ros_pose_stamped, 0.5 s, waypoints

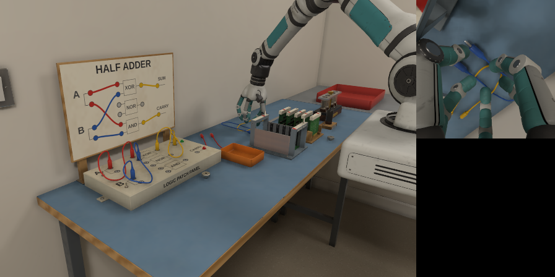R 647 -275 63, 15 3 -99, 95 -27 14, 53, tips 0 -46 146, 21 -7 147, 16 23 147, -17 23 147, -21 -7 146. Base. Camera 28 830 440, 56 -75 -35, -80 -61 1
pose: {position: {x: 0.6469, y: -0.2748, z: 0.0631}, orientation: {x: 0.793, y: 0.605, z: 0.069, w: 0.034}}
gripper: {position: 0.0526}
thumb: {thumb_x: 0.0000, thumb_y: -0.0464, thumb_z: 0.1464}
index: {index_x: 0.0207, index_y: -0.0069, index_z: 0.1467}
middle: {middle_x: 0.0165, middle_y: 0.0229, middle_z: 0.1471}
ring: {ring_x: -0.0167, ring_y: 0.0228, ring_z: 0.1466}
little: {little_x: -0.0209, little_y: -0.0068, little_z: 0.1465}
base: {forward: 0.0000, left: 0.0000, turn_left: 0.000}

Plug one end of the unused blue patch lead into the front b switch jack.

pose: {position: {x: 0.6508, y: -0.2741, z: 0.0209}, orientation: {x: 0.793, y: 0.604, z: 0.070, w: 0.036}}
gripper: {position: 0.0529}
thumb: {thumb_x: 0.0000, thumb_y: -0.0470, thumb_z: 0.1464}
index: {index_x: 0.0214, index_y: -0.0071, index_z: 0.1466}
middle: {middle_x: 0.0170, middle_y: 0.0233, middle_z: 0.1476}
ring: {ring_x: -0.0175, ring_y: 0.0237, ring_z: 0.1472}
little: {little_x: -0.0210, little_y: -0.0069, little_z: 0.1465}
base: {forward: -0.0001, left: 0.0001, turn_left: 0.000}
